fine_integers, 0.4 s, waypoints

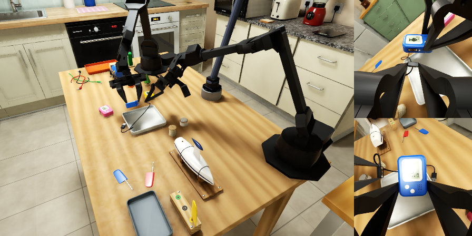R 396 -65 87, 22 68 -70, 86 -47 -19, 44. L 352 -7 108, 76 -8 -64, -51 -69 -51, 19. Camera 700 632 553, -49 -64 -60, -79 61 0
39571,-6481,8697,-21824,-11816,-7595,4409,35161,-722,10780,-24022,10727,-11645,1912

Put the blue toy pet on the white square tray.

39565,-6486,8692,-21826,-11821,-7590,3409,36613,-1532,10803,-24235,10089,-11377,1511
